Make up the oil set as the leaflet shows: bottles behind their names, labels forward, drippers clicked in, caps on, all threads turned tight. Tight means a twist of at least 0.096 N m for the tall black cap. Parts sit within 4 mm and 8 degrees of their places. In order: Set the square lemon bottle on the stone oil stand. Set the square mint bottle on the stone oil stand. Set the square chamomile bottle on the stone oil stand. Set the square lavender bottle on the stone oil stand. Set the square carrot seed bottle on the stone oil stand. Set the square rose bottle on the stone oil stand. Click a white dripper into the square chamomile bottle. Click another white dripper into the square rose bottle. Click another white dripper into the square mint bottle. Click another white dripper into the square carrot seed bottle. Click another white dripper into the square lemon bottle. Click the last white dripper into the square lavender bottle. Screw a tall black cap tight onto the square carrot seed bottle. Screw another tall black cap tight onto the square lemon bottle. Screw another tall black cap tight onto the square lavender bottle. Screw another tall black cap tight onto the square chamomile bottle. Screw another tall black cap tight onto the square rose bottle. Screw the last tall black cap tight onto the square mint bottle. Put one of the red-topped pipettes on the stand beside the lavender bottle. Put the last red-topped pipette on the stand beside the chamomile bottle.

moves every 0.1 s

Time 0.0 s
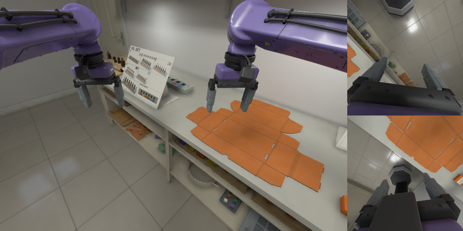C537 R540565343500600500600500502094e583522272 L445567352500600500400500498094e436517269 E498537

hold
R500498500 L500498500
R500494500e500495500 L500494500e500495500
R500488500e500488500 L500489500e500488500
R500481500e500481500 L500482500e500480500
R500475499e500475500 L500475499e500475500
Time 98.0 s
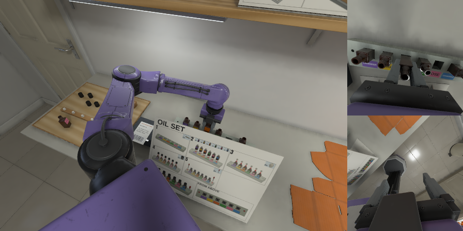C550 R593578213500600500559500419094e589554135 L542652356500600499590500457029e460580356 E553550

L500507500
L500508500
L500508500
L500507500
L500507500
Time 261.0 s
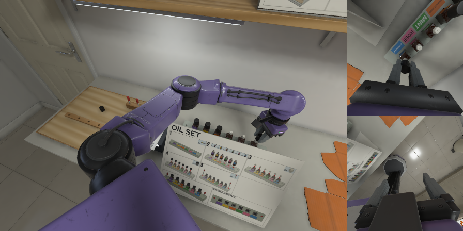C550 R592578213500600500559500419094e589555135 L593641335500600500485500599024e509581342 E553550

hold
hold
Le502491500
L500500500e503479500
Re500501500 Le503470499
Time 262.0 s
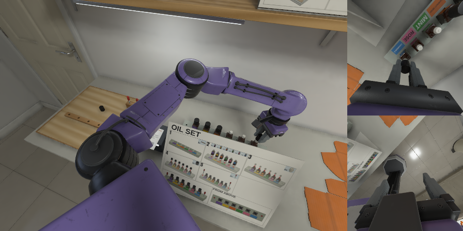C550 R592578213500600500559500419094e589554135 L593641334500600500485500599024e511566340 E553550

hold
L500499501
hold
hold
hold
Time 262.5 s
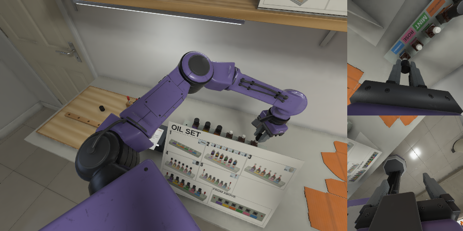C550 R592578213500600500559500419094e589554135 L593641335500600500485500599024e513560338 E553550

hold
L499506500500495500500
L499512500500488500500
L499515500500472500500
L500513501500456500500
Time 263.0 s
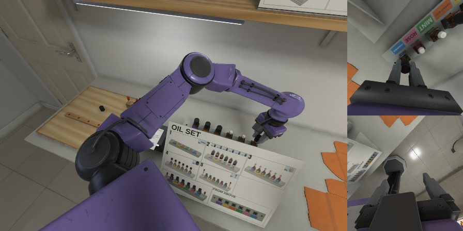C550 R592578213500600500559500419094e589554135 L593644335500600500468500595024e513561337 E553550

L500509501500442500500e505493493
L499505500500434500500e505489492
L498504499500431500500e505487491
L499504498500431500500e507486489
L501504499500433500500e508488488
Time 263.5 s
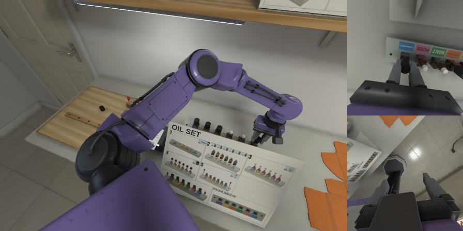C550 R593578213500600500559500419094e589554136 L592646335500600500406500533024e516557334 E553550

L502503501500436500500e508490488
L502500501500446500500
L500500500500458500500
L499502500500474500500
L499505500
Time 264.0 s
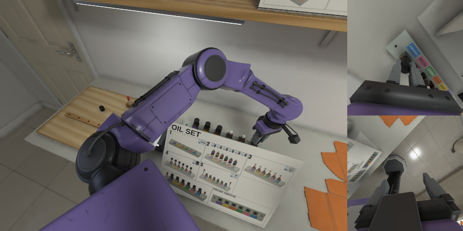C550 R592578213500600500559500419094e589554136 L593647335500600500404500471024e518553329 E553550

L499505501500495500500
hold
hold
hold
hold
L500502501500525500500
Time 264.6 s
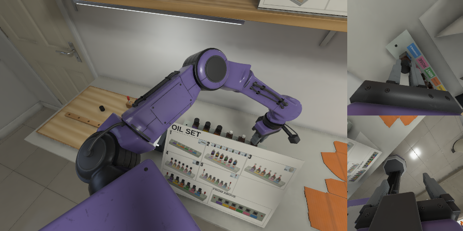C550 R592578213500600500559500419094e589554136 L593647335500600500405500468024e519553329 E553550

L500503501500550500500e494511511
L500503501500571500500
L500503501500578500500e490518516
L500503501500581500500
L500503501500581500500
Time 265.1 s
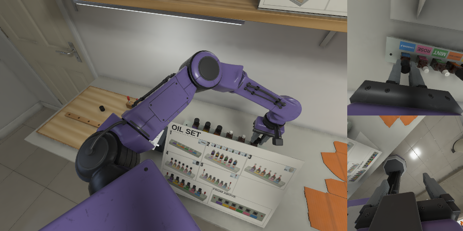C550 R592578213500600500559500419094e589554136 L593648335500600500413500549024e516558334 E553550

L500503500500582500500e492518512
L500503500500582500500
L500503500500582500500e492520511
L500503501500582500500
L500503501500582500500e493520509
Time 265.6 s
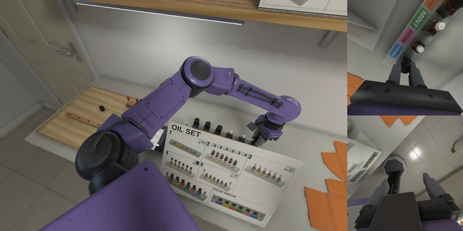C550 R592578213500600500559500419094e589554136 L593648335500600500506500600024e514565338 E553550

L500503501500582500500
L500503501500581500500e496518506
L500503501500581500500
L500503501500581500500e495518505
L500503500500582500500
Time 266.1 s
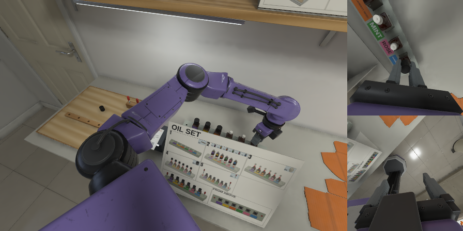C550 R592578213500600500559500419094e589554136 L593648335500600500592500538024e512571340 E553550

L500503500501582500500e497518504
L500503501500582500500
L500503501500582500500e497517502
L500503501500582500500
L500503501501582500500e498516501
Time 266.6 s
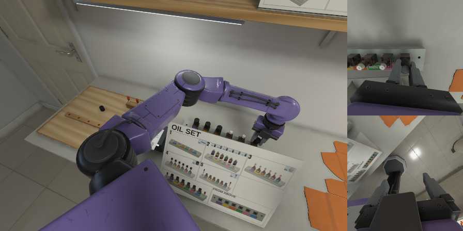C550 R592578213500600500559500419094e589554136 L593648335500600500575500434024e511577341 E553550

L500503501500582500500
L500503501500582500500e496516501
L500503501500577500500
L500503501500557500500
L500502501500528500510
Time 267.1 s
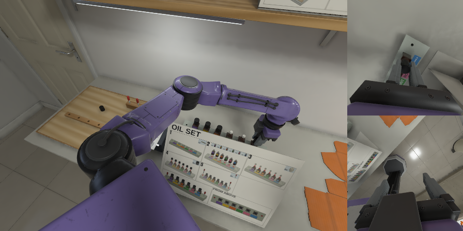C550 R592578213500600500559500419094e589554136 L593648335500600500479500402024e510582342 E553550

L500502501500489500500e500500500
L500501501500456500500
L500499501500433500500e501492500
L500498500500424500500
L500499500500420500500e500490500
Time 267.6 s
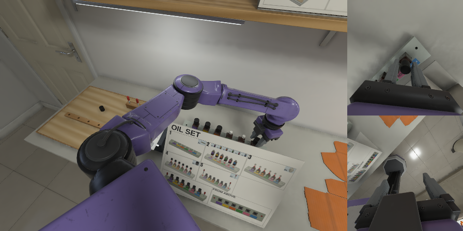C550 R592578213500600500559500419094e589554135 L593649335500600500529500404034e510580341 E553550

L500500500501420500500
L500500500500419500500
L500499500500420500500e502487499
L500499500500419500500
L499499500500420500500
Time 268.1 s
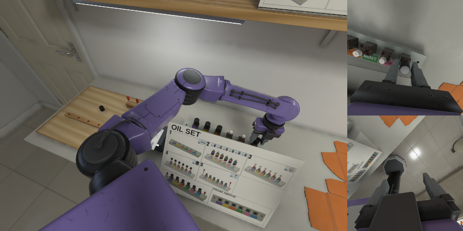C550 R592578213500600500559500419094e589554136 L593648335500600500599500484034e511574341 E553550

L499500500500420500500e503485497
L500500500500420500500
L500500500500419500500e503487496
L500500500500419500500
L500499500500419500500
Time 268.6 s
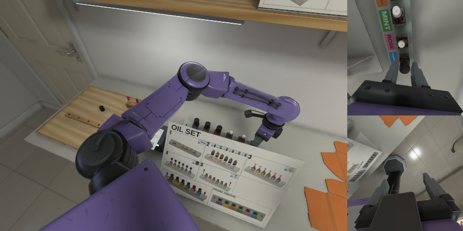C550 R592578213500600500559500419094e589554136 L593648335500600500557499582034e512568339 E553550

L500500500500420500500e504484493
L500499500500420500500
L500500500499420500500
L499500501499419500500e506484491
L500500500500419500500
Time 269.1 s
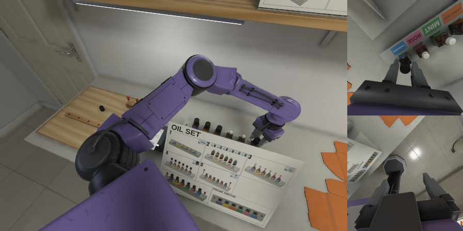C550 R592578213500600500559500419094e589554136 L593648335500600500452500588034e515561336 E553550

L500499501500419500500e505485490
L500499500500424500500
L500499501500444500500
L500500500500473500486
L500500500500512500500
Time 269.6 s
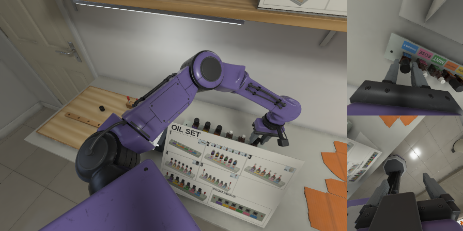C550 R592578213500600500559500419094e589554136 L593648335500600500401500516032e517556332 E553550

L500500500500546500500e494510509
L500500500500568500500
L500500500500577500500e491519514
L500500500500579500500
L499500501500580500500
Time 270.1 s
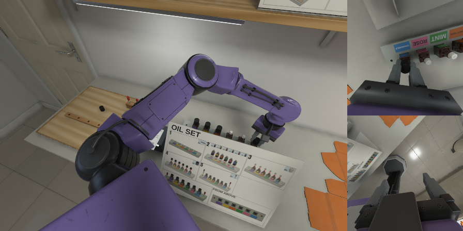C550 R592578213500600500559500419094e589554135 L593648335500600500444500583024e515562336 E553550

L499500501500580500500e493518510
L499500501500581500500
L500501500500581500500
L500500501500581500500e495517506
L500500500500580500500
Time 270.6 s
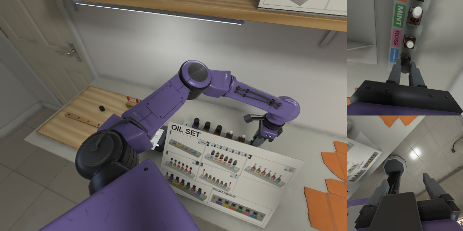C550 R592578213500600500559500419094e589554136 L593648335500600500550500587024e513568339 E553550

L500500501501580500500
L500500501501580500500e496515504
L500500501501580499500
L500500501500580499500
Re500500499 L500500501500581500500e496515503
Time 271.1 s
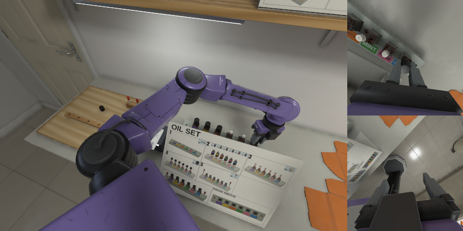C550 R592578213500600500559500419094e589554136 L592648335500600500600500494024e511574341 E553550

L500501501500581500500
L500501501501581500500e496517502
L500501500500580499500
L500500500500580499500
L500500501500581500500e498513500
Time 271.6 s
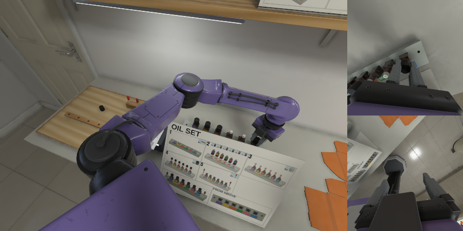C550 R592577213500600500559500419094e589554136 L592648335500600500539500408024e510579342 E553550

L500500501500577500500
L500501501500557500500
hold
L498501501501513500500
hold
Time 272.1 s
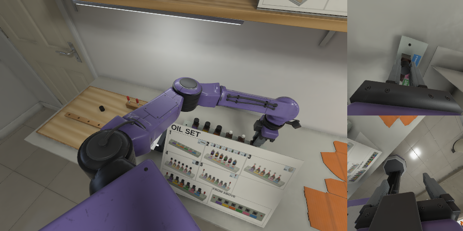C550 R592578213500600500559500419094e589554136 L593649335500600500469500405024e509583342 E553550

hold
hold
L499500501500500500500
hold
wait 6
L499500501500500500512
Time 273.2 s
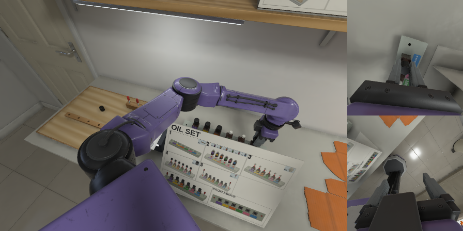C550 R592578213500600500559500419094e589554136 L593649335501600500469500405024e509583342 E553550

hold
hold
L500500499
L500497499
L500489499500501501500
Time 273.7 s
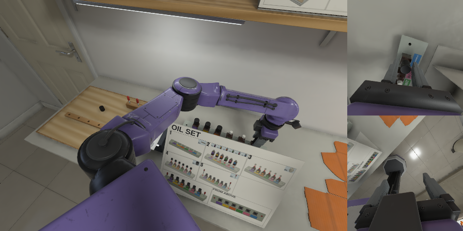C550 R592578213500600500559500419094e589554136 L593648335501600500468500405036e509583342 E553550

L496479501501498501500
L484474503500488501500
L469474506500475500500
L452481511500459500500e454482527
L439488515500447500506e443484528
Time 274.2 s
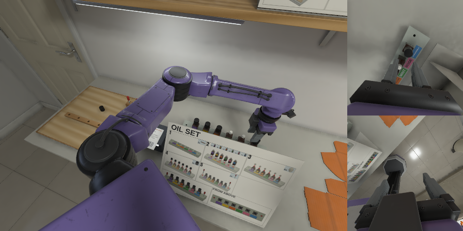C550 R592578213500600500559500419094e589554136 L583639337501600501496501400036e502576347 E553550

L433495518500439500500e439485525
L434498519499436500500e438485520
L437499520499434501500e439489515
L440500519499433501500
L442500519499433501500
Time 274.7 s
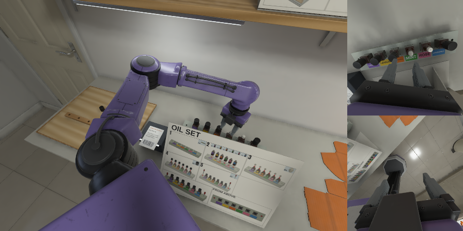C550 R592579213500600500559500419094e589555135 L558639345501600501575500434042e477572355 E553550

L444501519499433501500
L446501519499433500500e446497499
L447501519499433501500e448501496
L448500518499433501500
L449500517499433501500
